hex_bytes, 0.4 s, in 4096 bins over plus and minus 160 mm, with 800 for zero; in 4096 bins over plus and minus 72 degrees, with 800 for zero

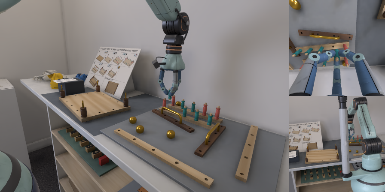R 111 176 638, 0 100 0, -17 0 99, 9, tips 0 -13 146, 11 6 147, -10 6 146. Base. Camera 284, 1 30 96, 100 -3 0

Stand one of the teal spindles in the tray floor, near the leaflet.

BE2A597FC800800800FFF800800800800800800800800800800800800
